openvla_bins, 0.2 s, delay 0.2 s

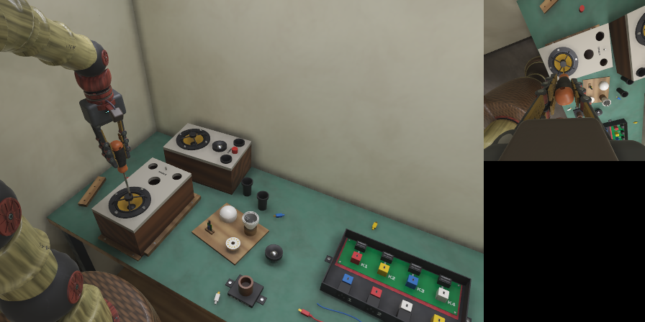R -336 -17 987, 3 77 64, 72 -46 52, 31. Base. Camera 954, 0 -76 -65

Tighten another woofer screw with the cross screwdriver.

114 124 134 128 63 71 1 128 128 128
